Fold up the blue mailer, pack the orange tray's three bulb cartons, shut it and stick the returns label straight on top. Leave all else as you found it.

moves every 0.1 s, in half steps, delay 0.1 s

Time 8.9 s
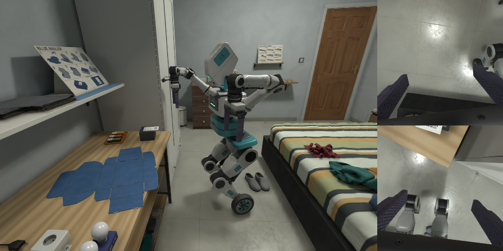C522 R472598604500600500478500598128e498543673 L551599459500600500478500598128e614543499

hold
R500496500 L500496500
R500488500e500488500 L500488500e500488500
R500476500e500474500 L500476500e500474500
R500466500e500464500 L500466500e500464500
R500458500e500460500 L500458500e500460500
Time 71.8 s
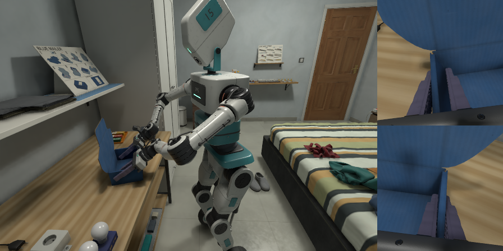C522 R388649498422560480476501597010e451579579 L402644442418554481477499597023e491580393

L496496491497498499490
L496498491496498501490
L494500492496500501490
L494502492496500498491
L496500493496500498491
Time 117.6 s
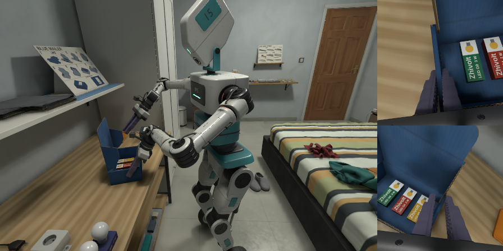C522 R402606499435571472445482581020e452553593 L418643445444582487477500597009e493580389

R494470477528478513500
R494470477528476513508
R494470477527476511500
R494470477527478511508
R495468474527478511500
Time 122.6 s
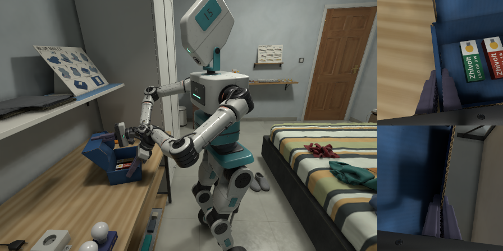C522 R368604469403505475495400499002e437562551 L418643445444582487477500597009e493580389

hold
hold
R501510502502502496522
hold
R501510502501502497500
hold
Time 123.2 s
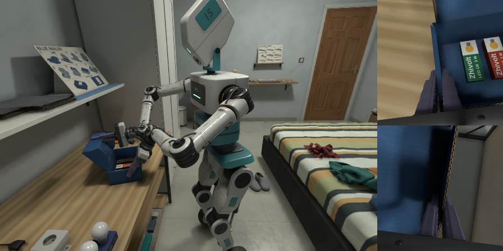C522 R368604470403506475494400498018e437562551 L418643445444582487477500597009e493580389

hold
hold
R516500506503502493507
R542484513504502488500e497474521
R560466518503502483506e496458527 L501502502500500500517
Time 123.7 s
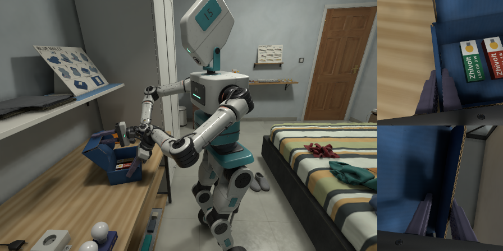C522 R371603470403509476492400498031e437561551 L418643445444582487477500597009e493580389

R567458518504502481500
R566454516506502477505
R567448513509502470500
R568444512508502466505 L497498499
R571442513508500466500e506436516
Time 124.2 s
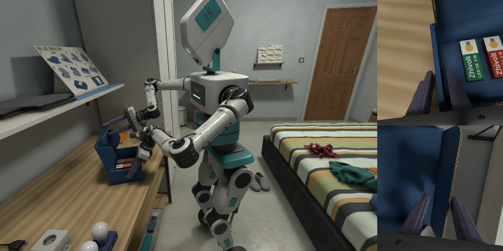C522 R389590475407531478470405493048e437549559 L418644445444582487477500597026e493580389

R548442504509500467500 L511478502
R507438488509500467500 L537442509e499474484
R473446477508500468500 L538432506507502496495
R454460471506500472500 L515452497518504491500
R441482469505500475500 L491474487527504487488
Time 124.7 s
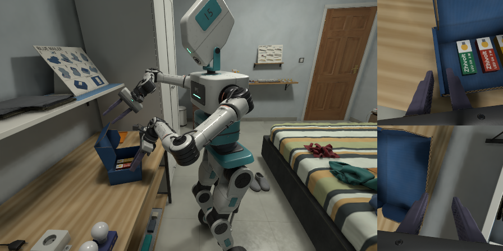C522 R392575473421558482443419487048e439534560 L424633446445583491478497598026e494576386

R433502468504498478500 L476486482531504484500
R432528473503498483500 L469492482532506483485
R439554481502500492500 L469494482535506484500
R459552489 L470494484535504484494
R483526497 L471496486533504485500
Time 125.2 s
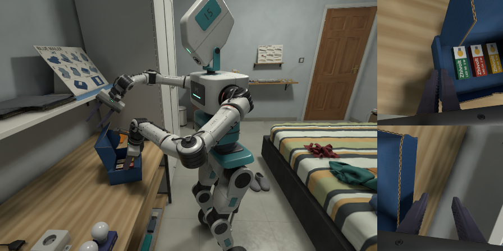C522 R375581465432571484431430484048e437535550 L417629441459589519480470593000e500573378

L477506494527504489500
R500500500500500500500 L486524507514502496500
R500502500 L493536514
L497534509
L501526502
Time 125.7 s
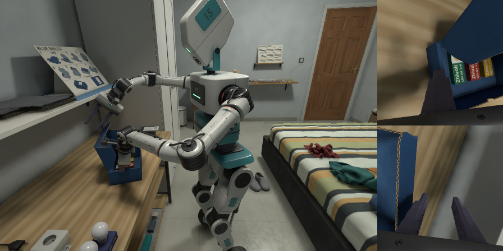C522 R374583465431571484431430484048e437537549 L412634442465587534480457588000e500576379

L502524499
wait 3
L502524499
hold
R494502499
hold
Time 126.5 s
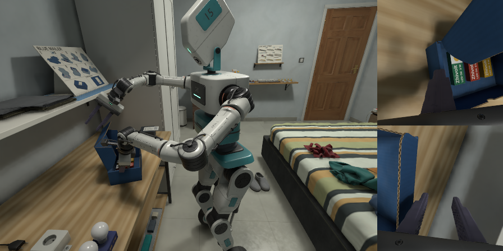C522 R375583465431571484431429484048e437537549 L412634442464587535480456588000e500576379

hold
hold
R522518504e502496513
R551532512
R564528517
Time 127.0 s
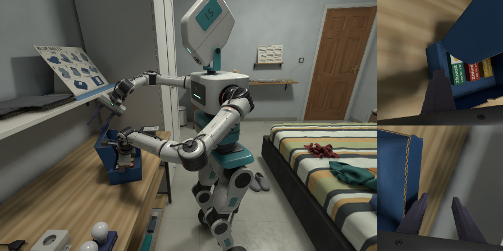C522 R378585466431571484431429484048e437537550 L412634442465587535480456588000e500576379

R570522518
R573522519501500494500
R574526518503500491500
R572534517504500488500
R569542517503500483500e501504504
